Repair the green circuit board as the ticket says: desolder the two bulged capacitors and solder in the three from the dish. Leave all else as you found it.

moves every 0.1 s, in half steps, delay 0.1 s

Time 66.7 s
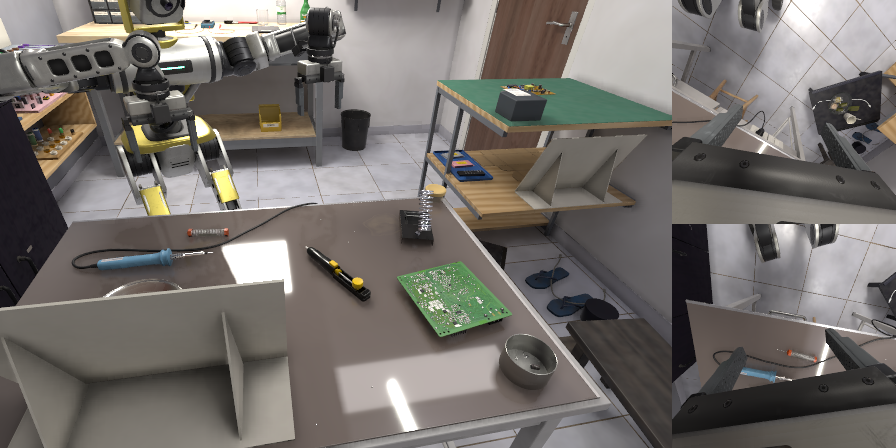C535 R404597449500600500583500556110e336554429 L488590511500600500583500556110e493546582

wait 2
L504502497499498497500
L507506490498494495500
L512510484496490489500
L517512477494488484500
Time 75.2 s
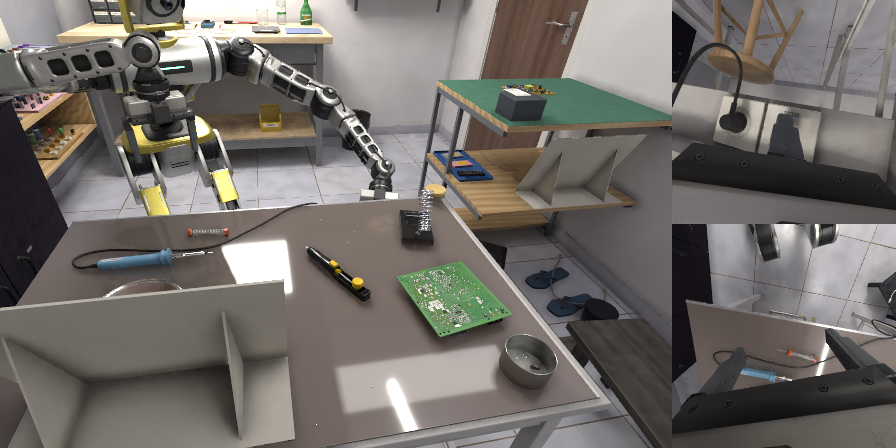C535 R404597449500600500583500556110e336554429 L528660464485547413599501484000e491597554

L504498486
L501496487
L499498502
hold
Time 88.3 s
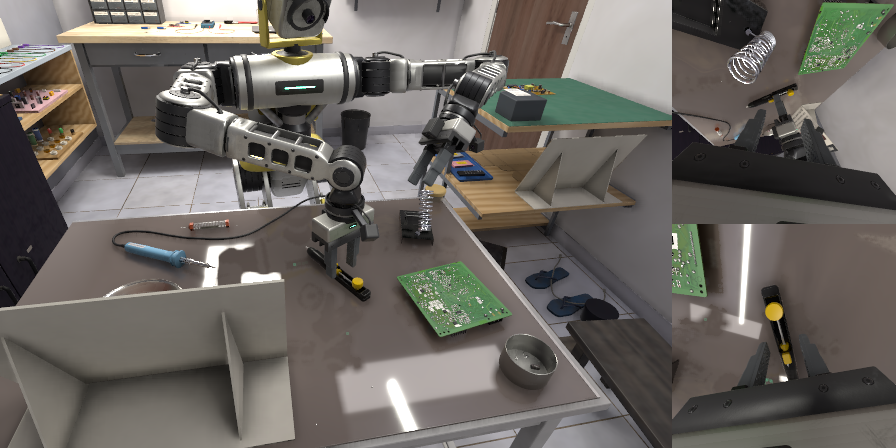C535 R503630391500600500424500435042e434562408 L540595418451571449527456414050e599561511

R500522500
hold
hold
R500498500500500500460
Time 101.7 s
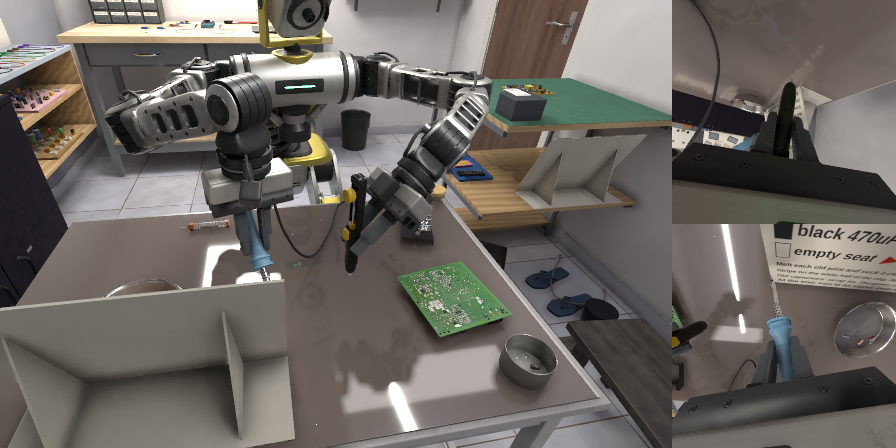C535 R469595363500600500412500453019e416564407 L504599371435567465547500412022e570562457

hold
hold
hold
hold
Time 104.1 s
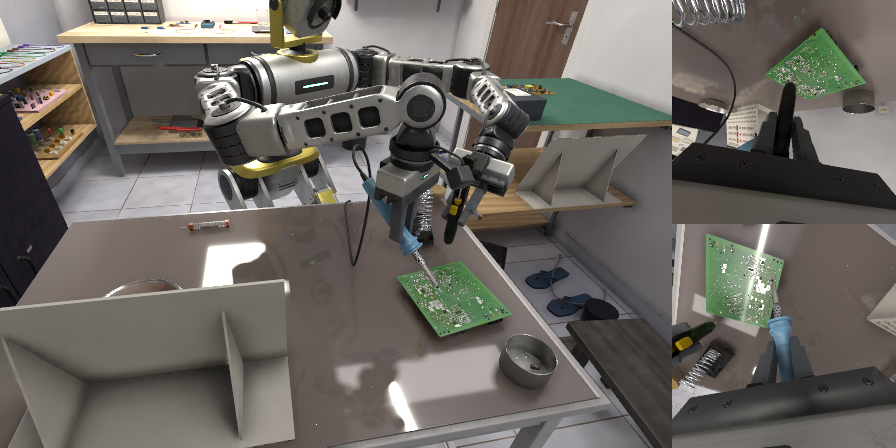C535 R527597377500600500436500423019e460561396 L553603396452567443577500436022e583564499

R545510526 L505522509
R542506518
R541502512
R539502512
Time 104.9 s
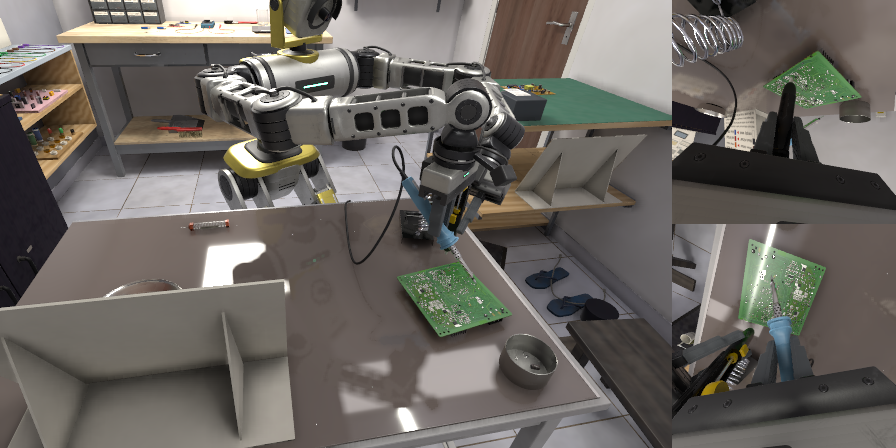C535 R544600386500600500436500423019e476560405 L554608398453567443577500437022e584566501

R500500500 L500452500
L498446499
L498444499
L498446499
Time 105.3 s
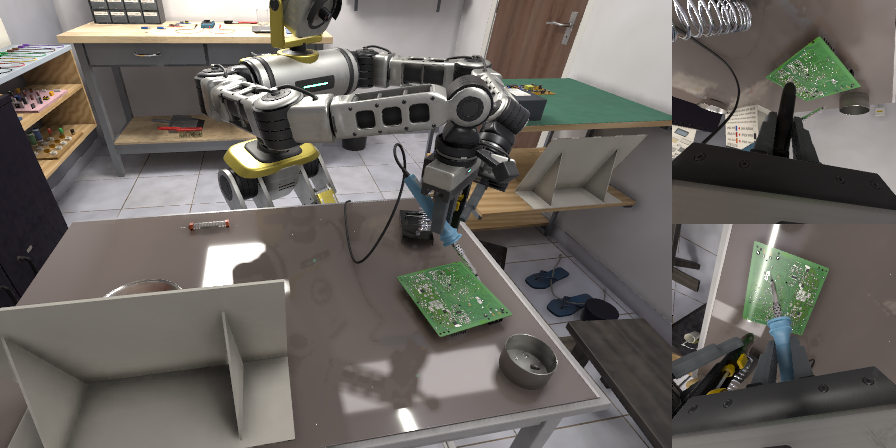C535 R545599386501600501437502423019e476559405 L554600398453568443577501437022e584561501

L499462497
L500478500
L502512501
L500542500
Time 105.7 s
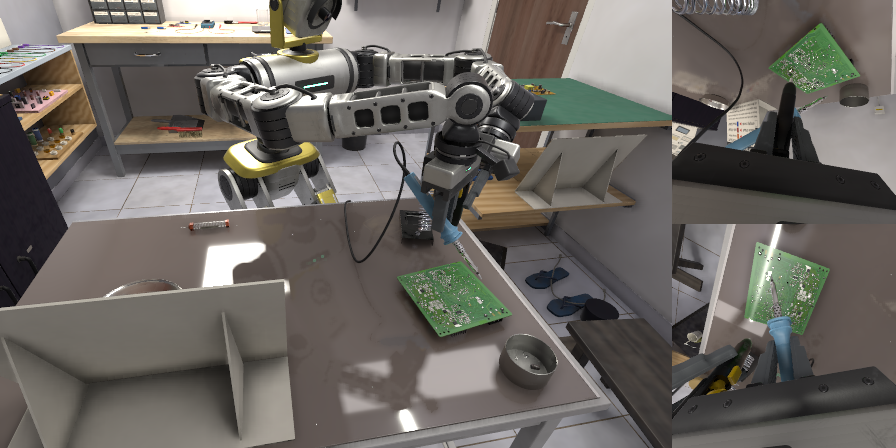C535 R545598386503600502437503423019e476559405 L554594398453568444577501437022e584558501

L501564503
R495504502 L503574504
R475498506 L502554501
R456502513
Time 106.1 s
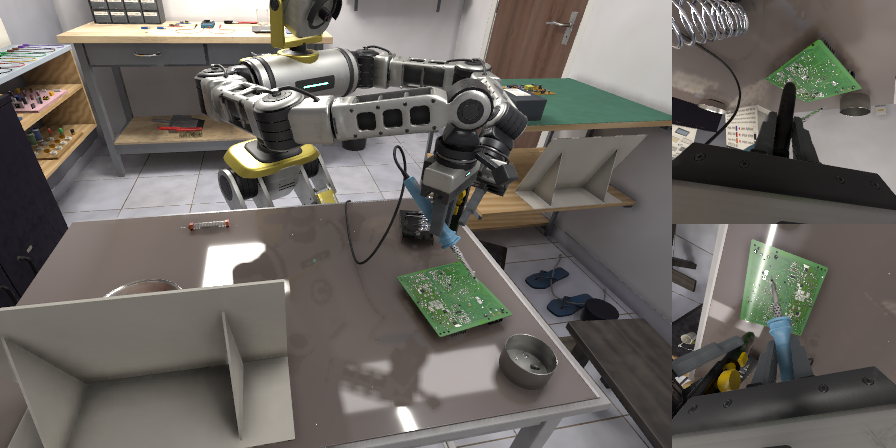C535 R544600386500600500437500423019e476560405 L554605398453567442577500437022e585565501

R460512528497500496500
R476522542494500493500 L503502499
R489530552493500490500 L514512489
R497536558493500488500 L527520480
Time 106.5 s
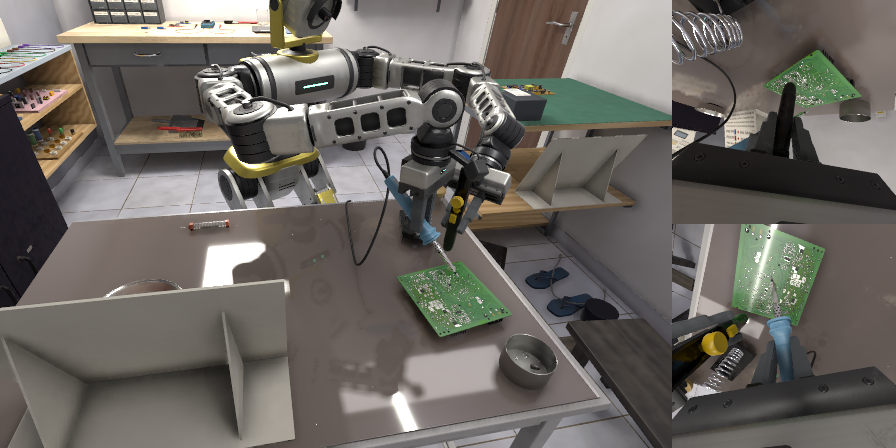C535 R537603392503600497436499423019e465563398 L554608397453567443577500437022e584566501

R500536557492500489500 L534522474
R500534551493500490500 L532520473
R503530530496500494500 L518514484
R505524509 L507504494
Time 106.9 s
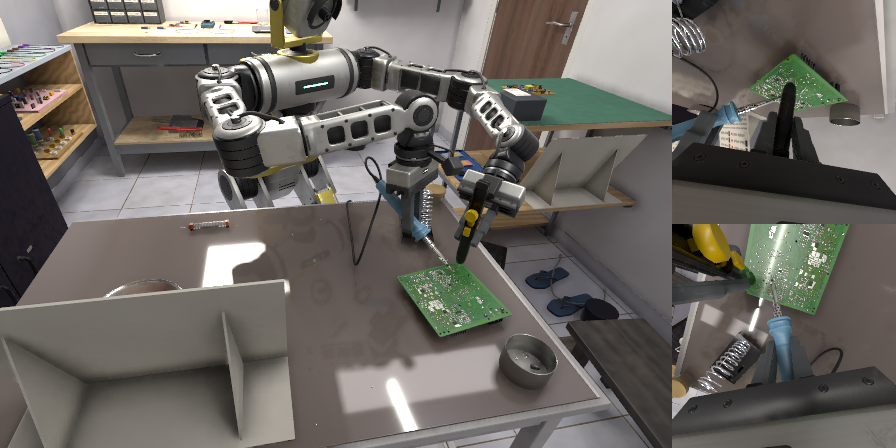C535 R537610404511599491436500423019e461568396 L561612392453567443577500436022e581570495

R504512502
R500504500
hold
hold
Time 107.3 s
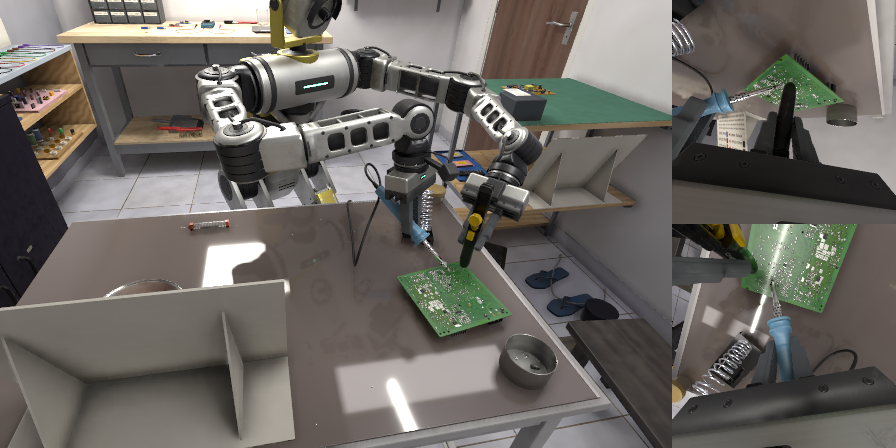C535 R537614406512599490436500423019e461570396 L562613391453567443577500436022e580570494

hold
hold
L499500502
L499502502
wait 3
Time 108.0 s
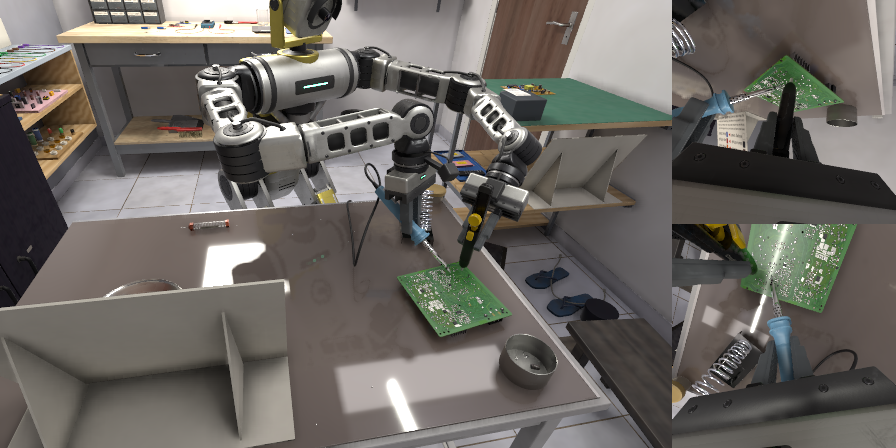C535 R537614406512599490436500423019e461570396 L562613392453567443577500437022e580571495

hold
hold
hold
hold
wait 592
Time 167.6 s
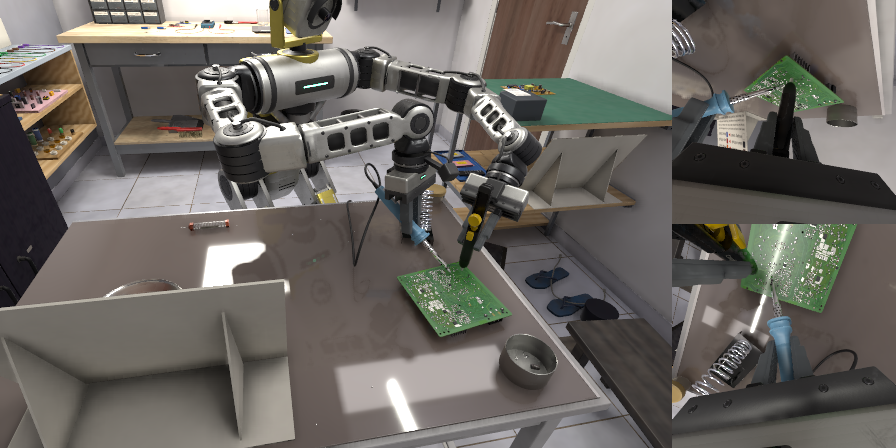C535 R537614406512599490436500423019e461570396 L562613392453567443577500437022e580571495

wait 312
R500508500 L500504500
R498516499 L501508498
R498512499502500501500 L501510498
L501508498
R500502500501500503500 L501506498
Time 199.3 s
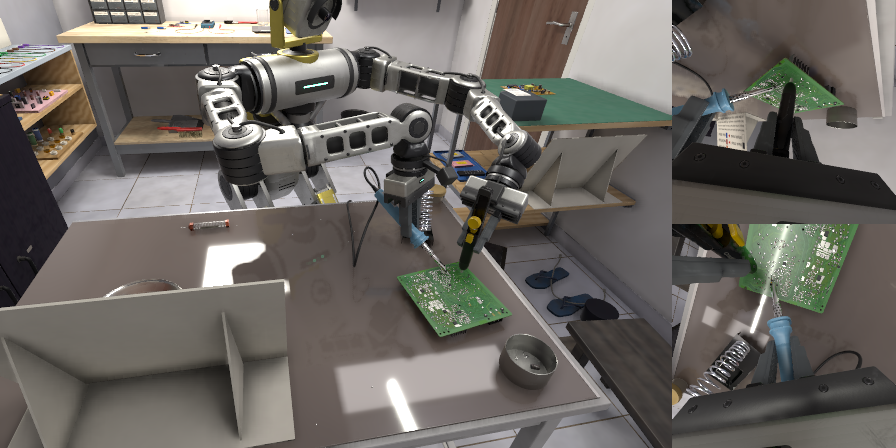C535 R537616406512599490436500423019e460571396 L562614391453567443577500436022e580571494

hold
hold
hold
hold
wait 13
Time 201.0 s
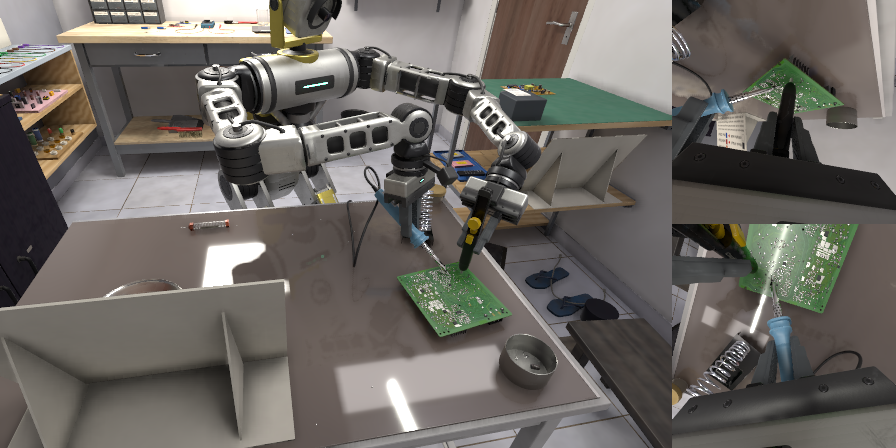C535 R537616406512599490437500423019e461571396 L562615391453567443577500436022e580572494

hold
hold
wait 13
R499480473 L492496498
R501458445 L485490495
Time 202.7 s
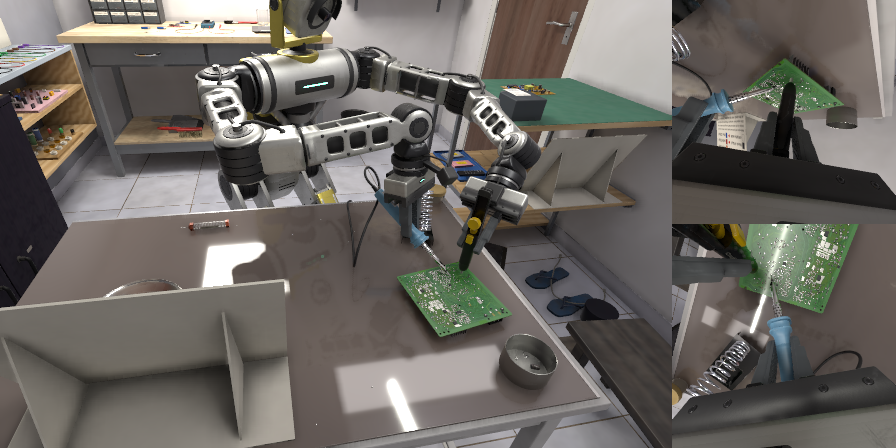C535 R537615405512599490437500423019e461571396 L562615391453567443577500437022e580572494

R518446429 L473488487
R534452428 L467496485
R538468447 L478508490
R534484474 L493514497
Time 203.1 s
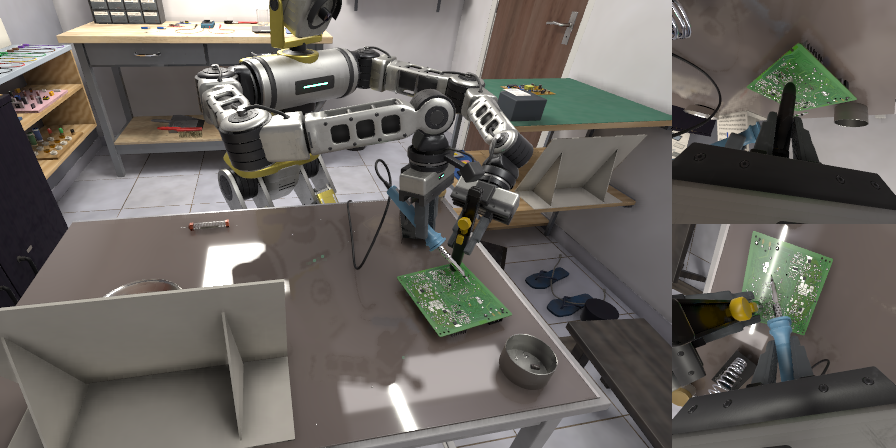C535 R541605390511599491436500423019e464565397 L556613389453567443577500436022e579570492

R528496498
R519500511 L502504501
R508500511
hold
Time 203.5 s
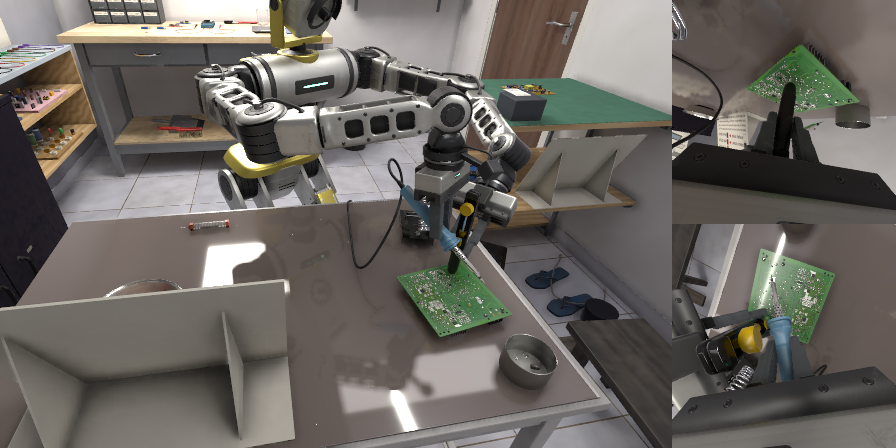C535 R546604389511599490436499423019e470563400 L555615389453567442577500437022e578571492

hold
R503498504
R495500496
R489500486 L500502500
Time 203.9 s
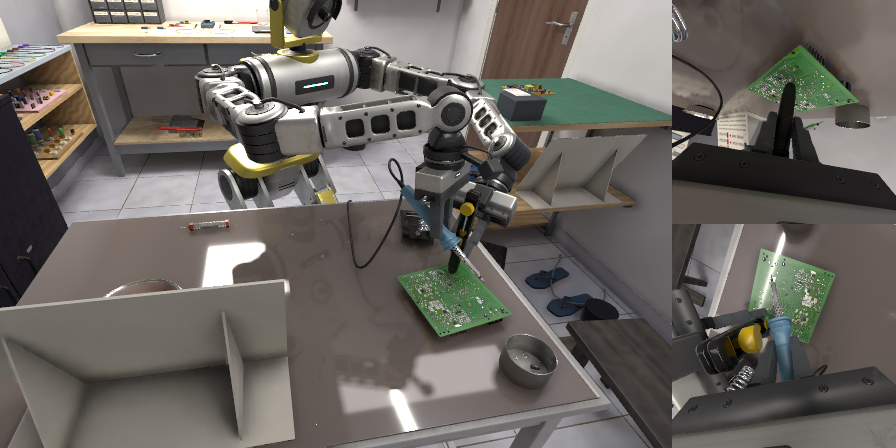C535 R546604389511599490436499423019e470563400 L556615389453567442577500437022e579571492

R487500485 L509494504
R492500489 L520486509
R495498496 L528486511
L528494511
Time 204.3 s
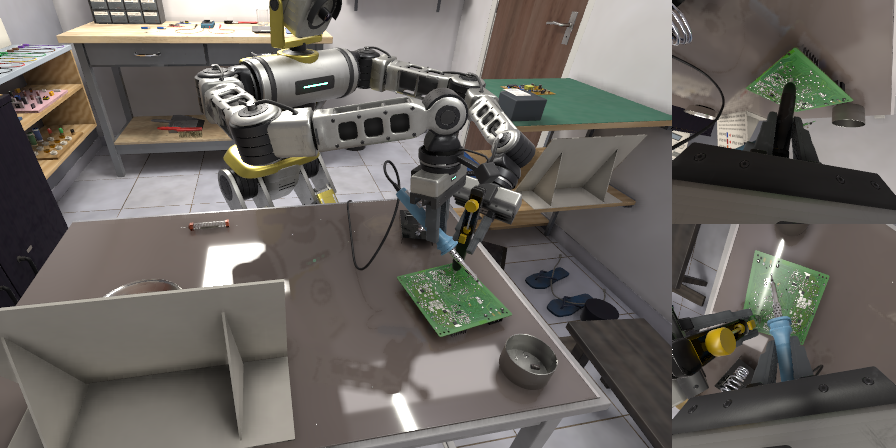C535 R544604386511599491437500423019e467564399 L558613390453567443577500436022e579570493

L518500508
hold
R500500500
hold
hold
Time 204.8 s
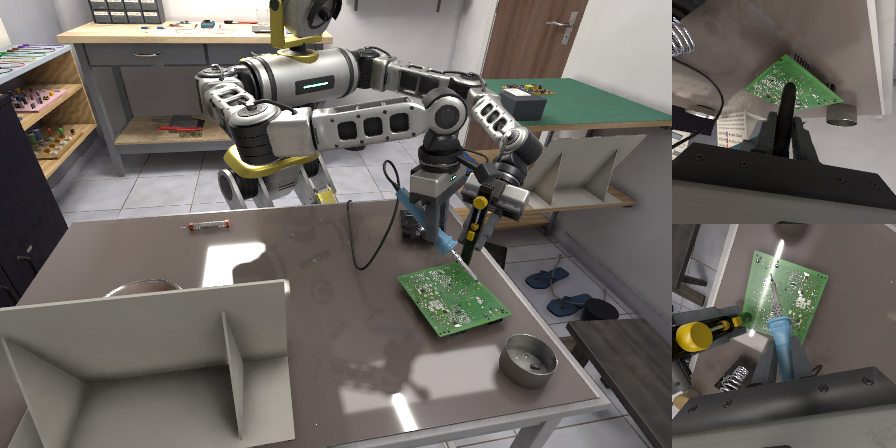C535 R544604386511599491436500423019e467564399 L562613391453567443577500437022e580571494

hold
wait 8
R478486499508500511500 L484490510
R461472499516500518500 L466482521
R480476495513500515500 L461478526
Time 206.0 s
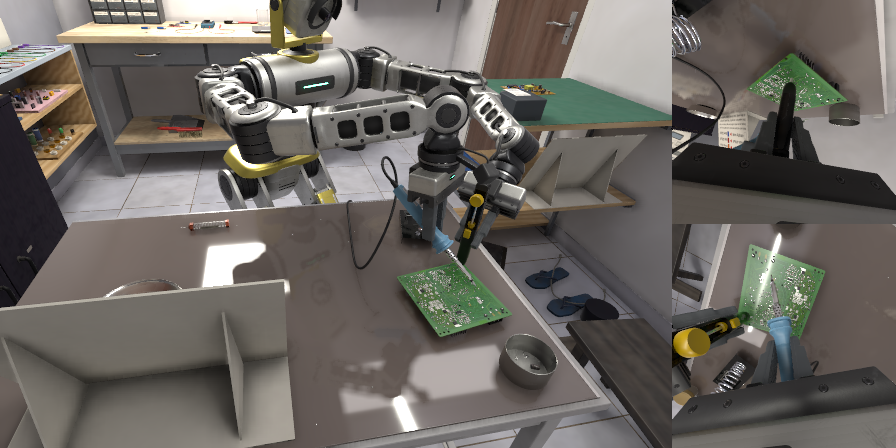C535 R541602386506600495436500423019e467563399 L559611393453567443577500437022e581570495

R509492491507500510500 L464478525
R524500496502500505500 L477488516499500502500
R523500502 L493492506
R514500502 L500480500500500500500
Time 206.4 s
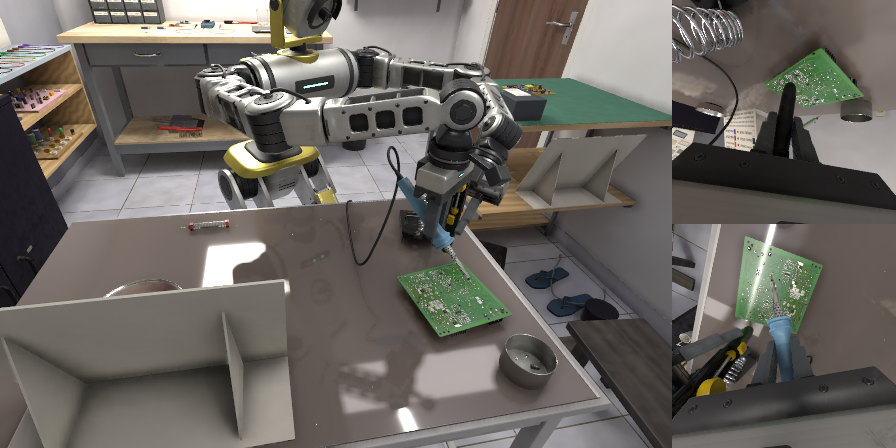C535 R542600385500600500437500423019e473560403 L553608397453567442578500437022e584566501

L501462498
L498452499
L499444497
L498444499
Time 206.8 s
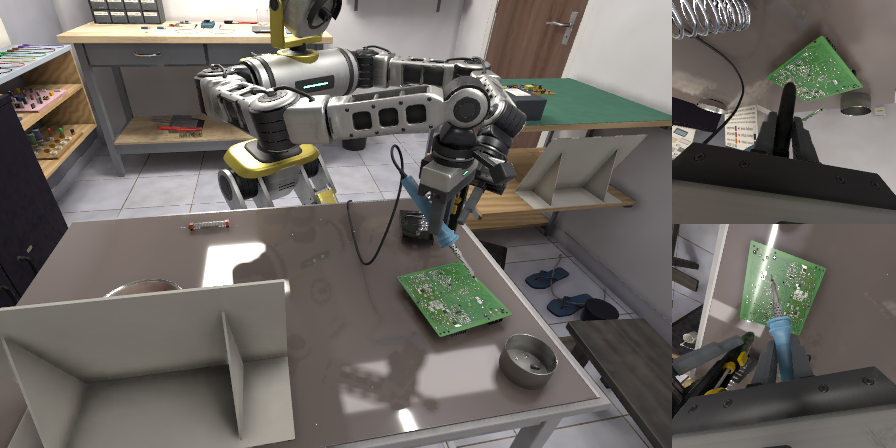C535 R544599386501600501437501423019e475559404 L553601397453567443578500437022e584563501

L498448499
L498462499
L499482497
L499514497
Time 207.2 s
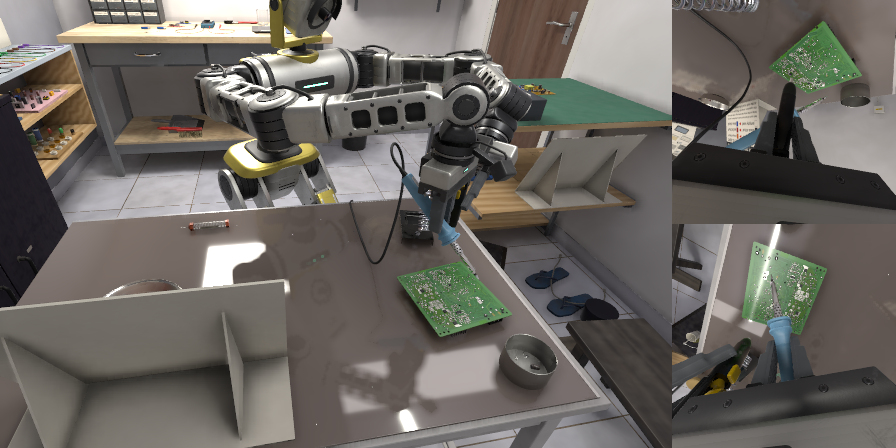C535 R544598386503600501437503423019e475559404 L553594397454568443578500437022e584559500

L499546497
L500568500
R496502503 L503572504
R475500506 L501544503
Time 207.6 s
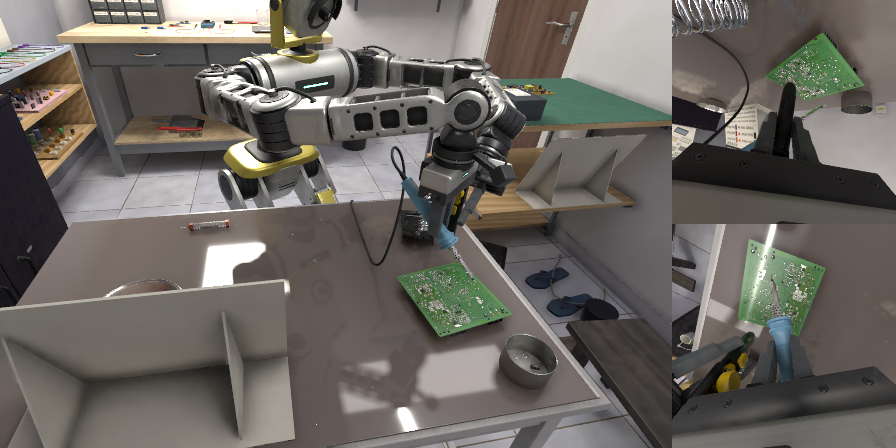C535 R543600386500600500437500423019e475560404 L553604397453566442577500437022e584563500

R456502513
R460510528497500496500 L500504500
R476522542496500494500 L503504499
R489530552495500491500 L516510490
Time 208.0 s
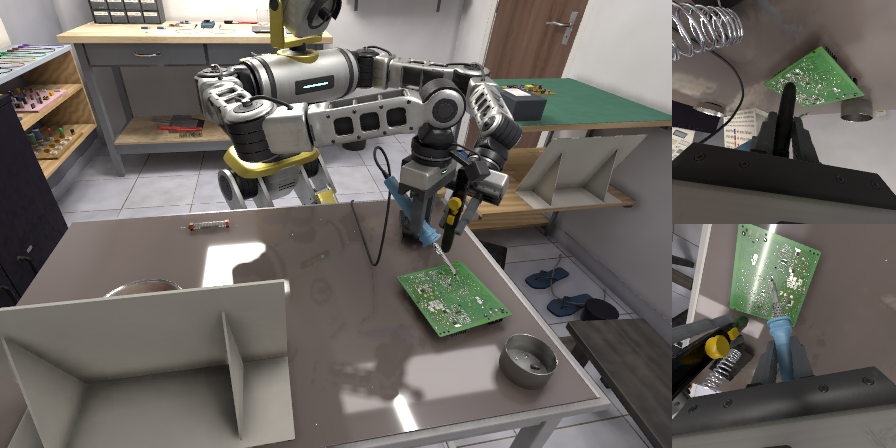C535 R536602390502600498437499423019e466562399 L553608397453567442578500437022e584566500

R495534557493500490500 L527518480
R499534559492500489500 L532522473
R500534551493500490500 L532520475
R502530529496500494500 L520512485
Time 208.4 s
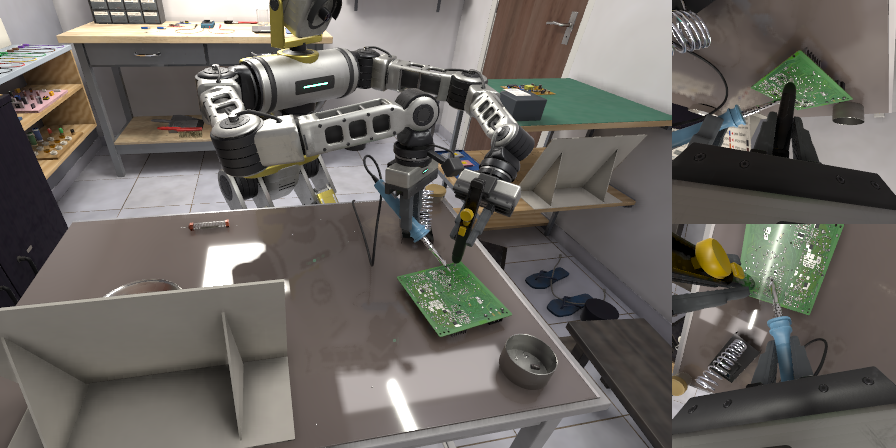C535 R535609403510599492437500423019e460567396 L559612392453567442577500437022e582569496

R505524509
R503512499
R501504498
R500500500
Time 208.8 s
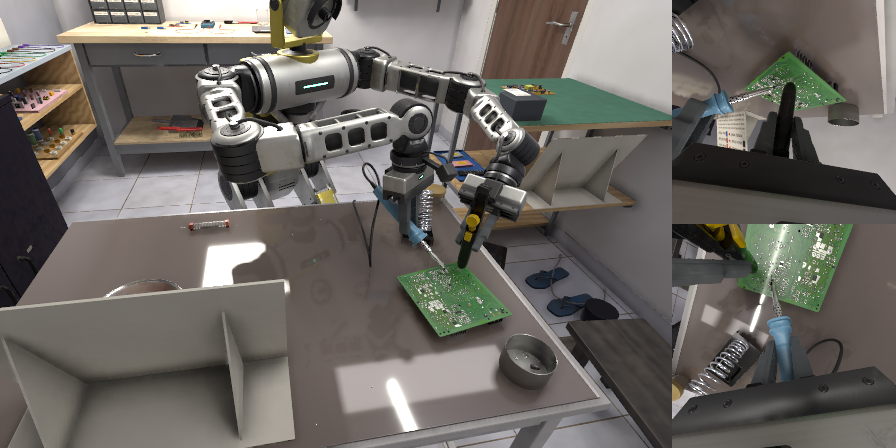C535 R536614405511599491437500423019e460570396 L560613391453567442578500437022e580571494

hold
R500500500 L500500500
R499508502 L500504500
R499516502 L500508500
R499512502 L500512500
L500510500
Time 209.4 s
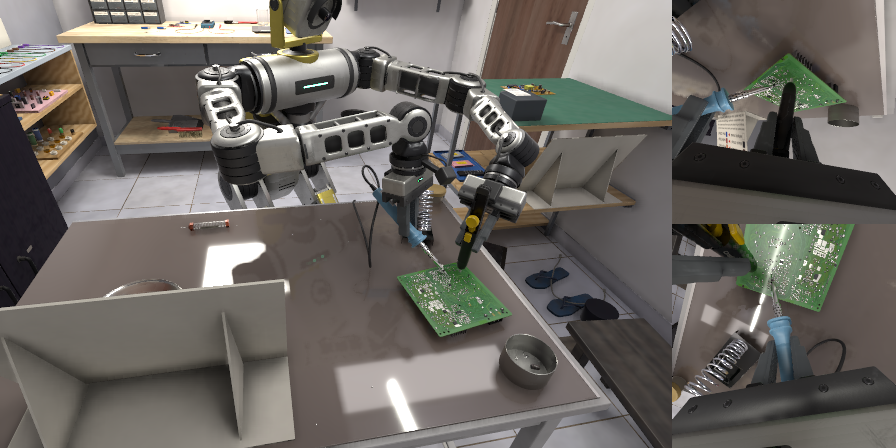C535 R536615405511599491437500423019e460571396 L560614391453567442578500437022e580571494

L501506498
hold
hold
hold
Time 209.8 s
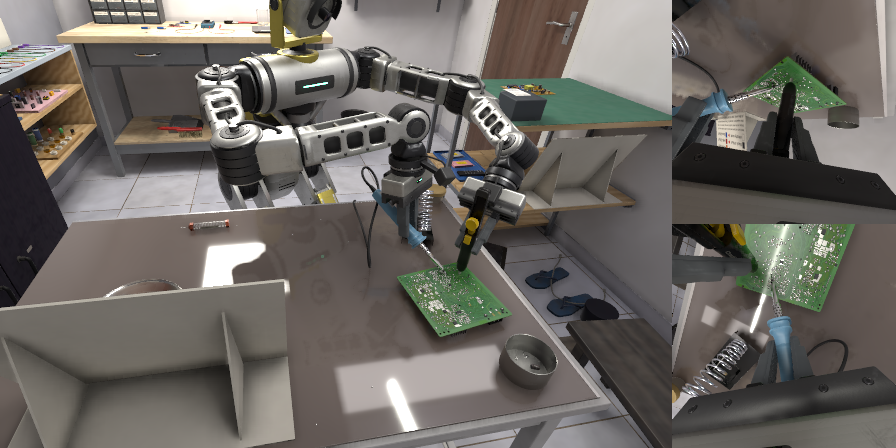C535 R536616405512599490437500423019e459571396 L561615391453567442578500437022e580572494

hold
hold
hold
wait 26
R499480473 L492496498
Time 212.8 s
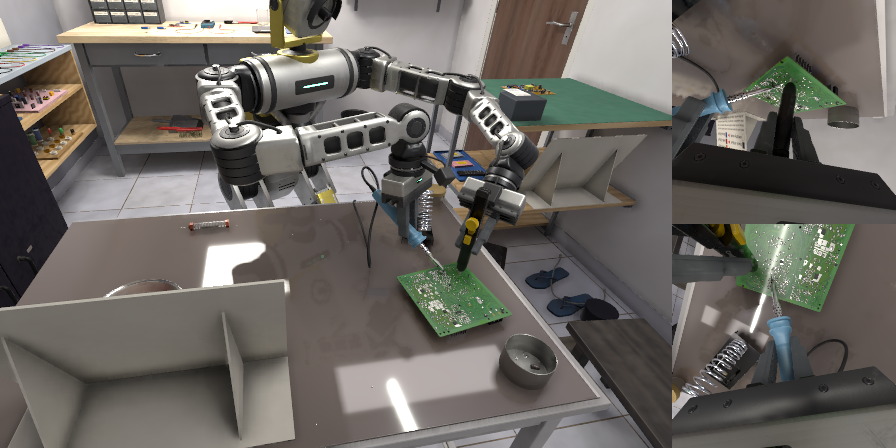C535 R536616405512599490437500423019e459571396 L561615391453566442578500437022e580572494

R502456444 L483488494
R519446427502500501500 L473488487
R534452428 L469498486
R538470447 L480508491
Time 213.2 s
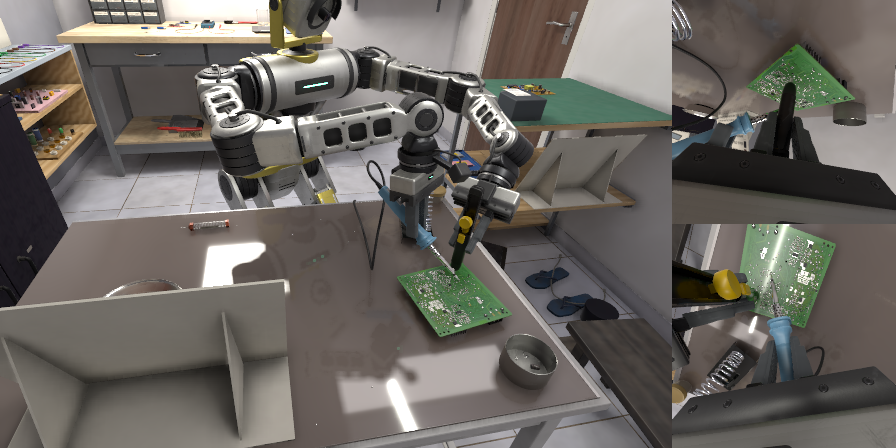C535 R538607393511599492437500423019e460567396 L556613389453567442577500437022e579570493

R534486474 L493512497
R528496498 L500510500
R519498511
R510500511
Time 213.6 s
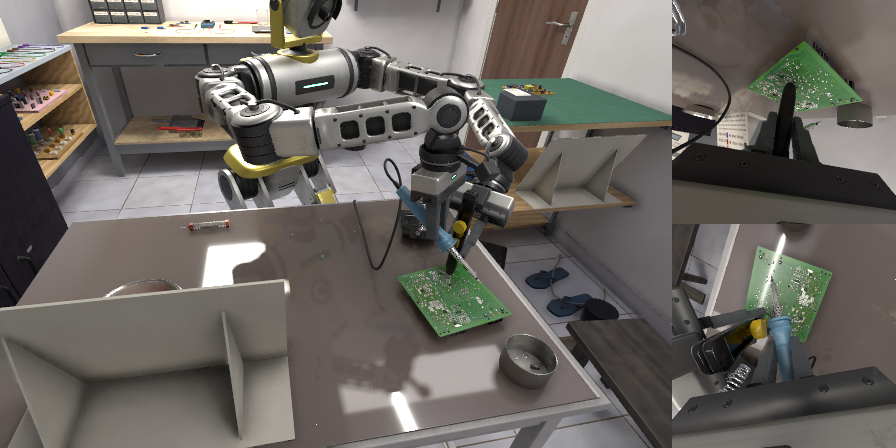C535 R545604388510599491437500423019e468564399 L554615388453566442578500437022e578571492

hold
hold
R503500504
R495500496
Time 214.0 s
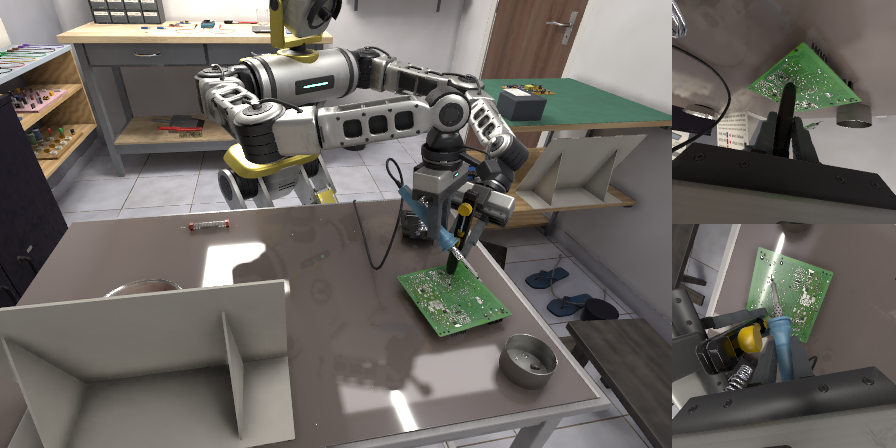C535 R545604389510599490436499423019e469563400 L555615388453566442578500437022e579571492

R489500486 L498502499
R487500485 L507494503
R490500489 L518486508
L528486511
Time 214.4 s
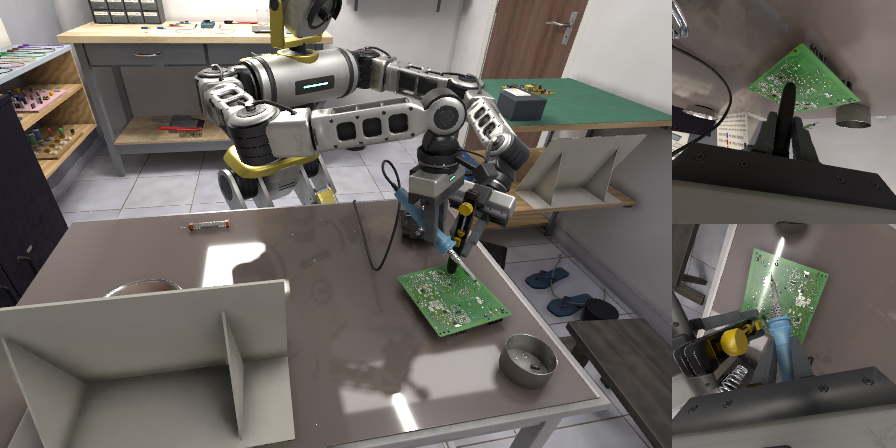C535 R543604386511599491437500423019e467564399 L556614389453567442578500437022e579571492

L528494511
L518500508
hold
L500500500
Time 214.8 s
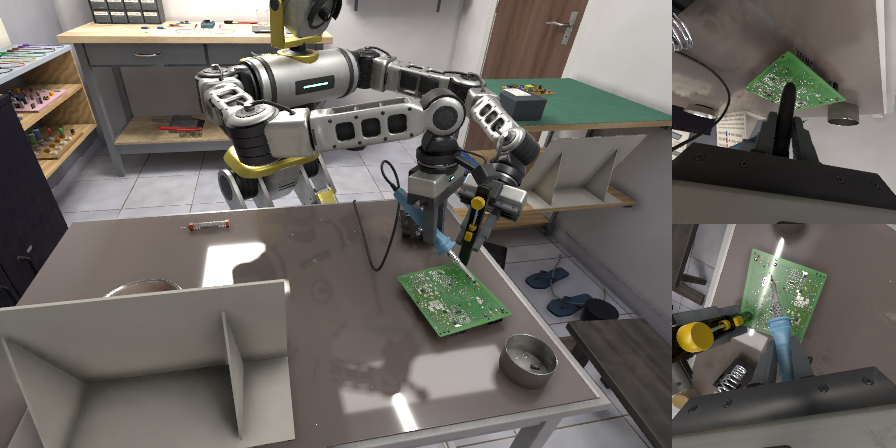C535 R543604386511599491437500423019e466564399 L561613391453567442578500437022e580571494

hold
hold
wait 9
R470492488503500504500 L478496499
R440486478507500510500 L455490497
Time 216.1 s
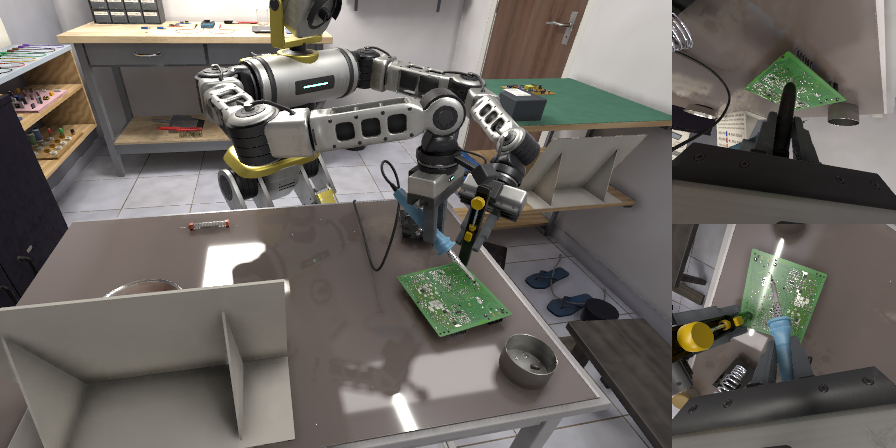C535 R542604386510599492437500422019e466564399 L560613391453567442578500437022e580571494

R429482473508502511500 L445488494501502498500
R432484475508500511500 L447488495
R440486476507500510500 L449488496
R455490479506500507500 L449488496
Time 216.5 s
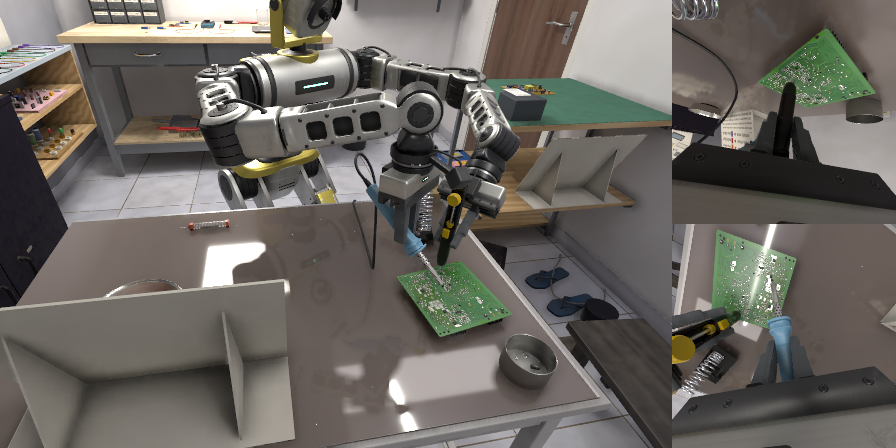C535 R527600380503600497437500423019e457563395 L548610390453567443577500436022e579568493

R487494481505500504500 L447488495
R516500485 L452490495
R526502497 L473494496
R521500503 L491494500
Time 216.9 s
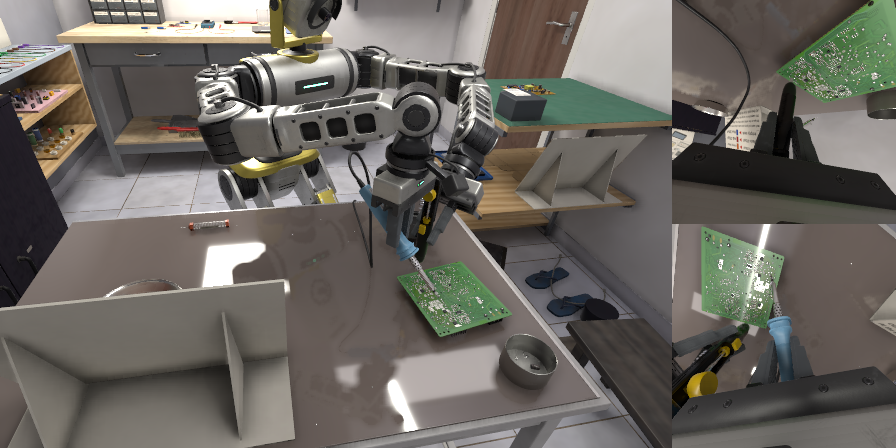C535 R525600377500600500437500423019e457562395 L538608389453567443577500436022e578564491

R512500503 L497478501
L500462500
L500454500
L499446497499500502500
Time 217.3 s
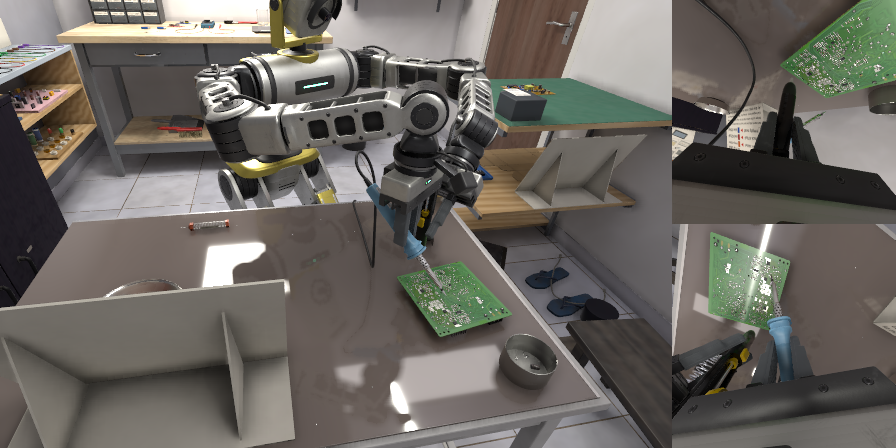C535 R528599377501600500437501423019e459561396 L537604389453568443577500436022e578562491

L499444497
L501446498
R497512501497500505500 L501462498
L501484498
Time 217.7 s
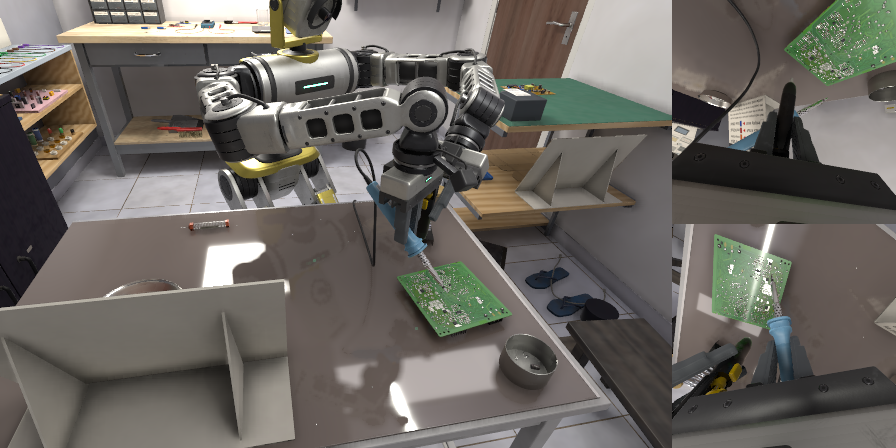C535 R528598377503600501436503423019e459561396 L537594389453568444577500436022e577557491

L501518498
L500548500
L501570503
R497502501 L501574503
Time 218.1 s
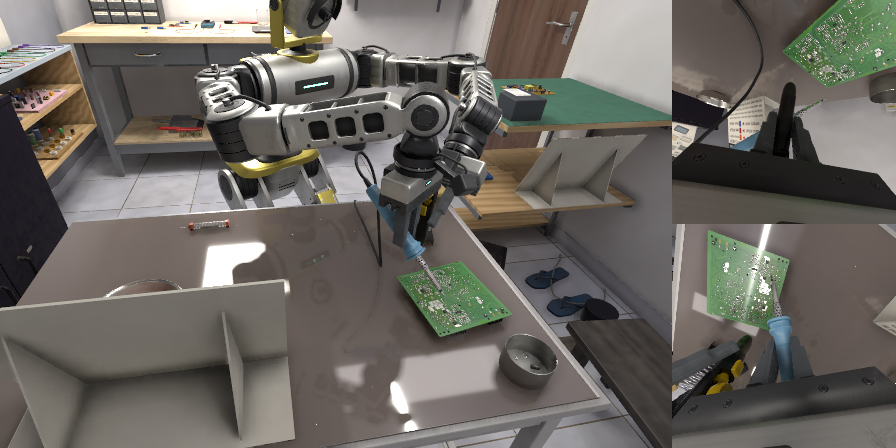C535 R527600377500600500437500423019e460561396 L537600388453567443577500436022e577559491

R478500505 L501544503
R459502512 L501516503
R465510523497500496500 L499504502
R482520534496500494500 L503504499
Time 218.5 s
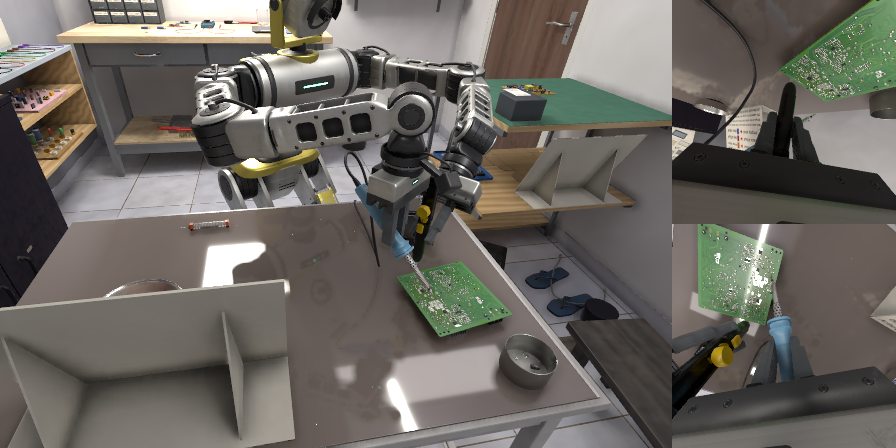C535 R523600379500600499436500423019e454562394 L537607389453567443577500436022e578564491

R500530542495500491500 L517508488
R511534547492500489500 L529512476
R516538547492500489500 L535516472
R515536543493500490500 L536514470
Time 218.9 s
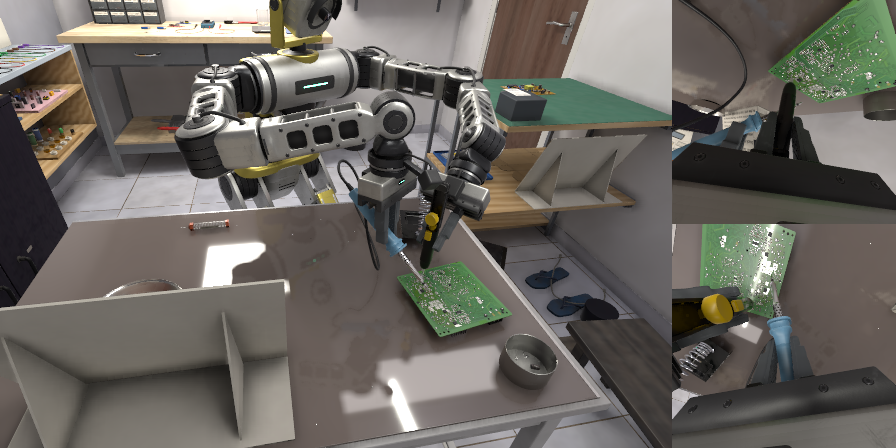C535 R522607389507599493437500423019e448567392 L542610385452567443577500436022e576566489

R511530523496500494500 L536514470
R506522505 L532514473
R503512499 L521510483
L507502494
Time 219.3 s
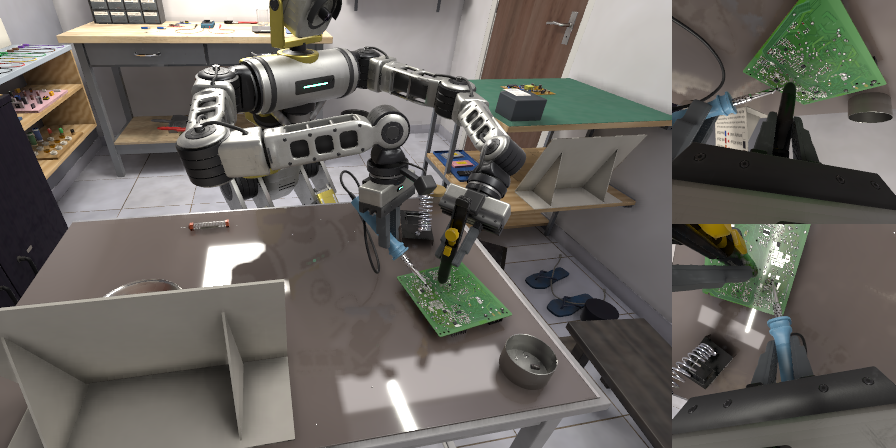C535 R525613393511599491436500423019e447570392 L549613379452567443577500436022e570570483

hold
hold
R500508500 L502504501
R499516502499500502500 L503508499
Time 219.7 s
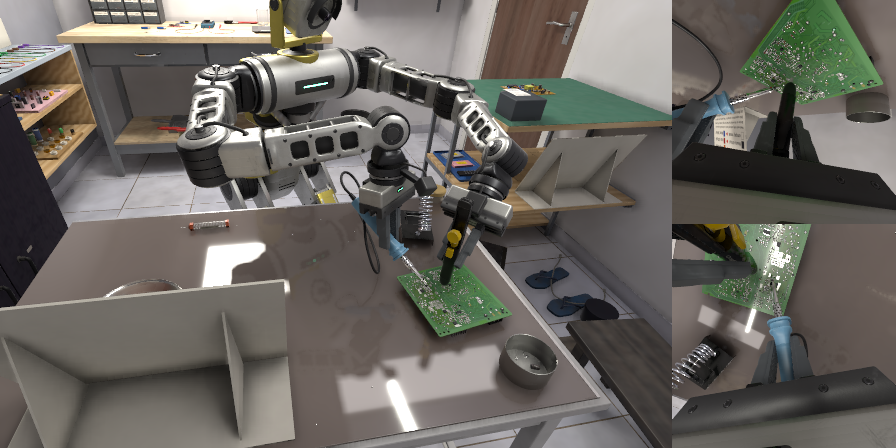C535 R525614393511599491436500423019e448571392 L549613379453567443577500436022e570571482

R499514502 L501512498500498500500
L498510499
hold
hold
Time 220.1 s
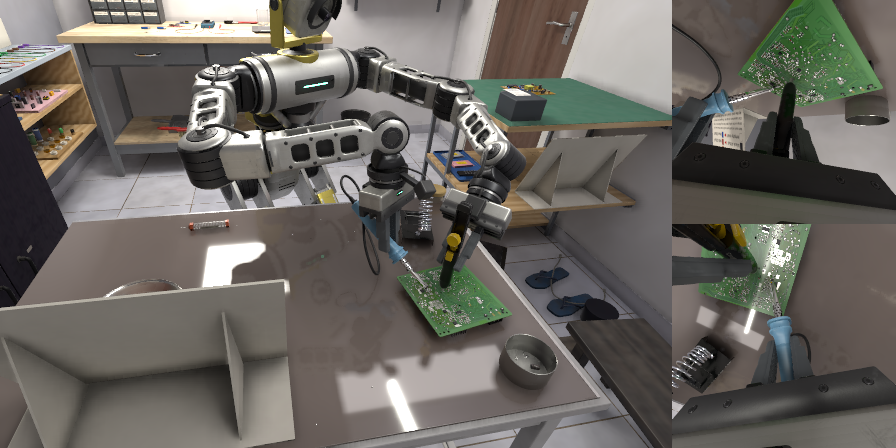C535 R525615393511599490436499423019e448571392 L549615379453567443577500437022e569572482

hold
hold
hold
hold
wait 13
